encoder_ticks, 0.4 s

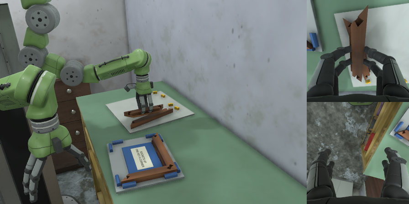R joints -13 33 46 28 128 138 51, 632 -65 205, 0 0 -100, 0 100 0, 126, tips 18 -74 147, 18 74 147, -18 74 147, -18 -74 147. L joints 54 -25 72 57 47 -130 -31, 307 506 80, 0 1 -100, -91 41 0, 24, tips 18 20 146, 18 -20 146, -18 -20 146, -18 20 146. Torso joints 779. Base. Camera 1204 -241 653, -68 61 -42, 69 73 -5
1895,2424,2574,2372,3499,3617,2628,126,18,-74,147,18,74,147,-18,74,147,-18,-74,147,2659,1758,2868,2700,2581,567,1697,24,18,20,146,18,-20,146,-18,-20,146,-18,20,146,779,0,0,2048

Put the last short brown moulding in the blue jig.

1895,2424,2574,2372,3499,3617,2629,126,18,-74,147,18,74,147,-18,74,147,-18,-74,147,2481,1683,2920,2712,2580,579,1848,9,18,0,137,18,11,131,-18,10,132,-18,-10,132,779,0,0,2048
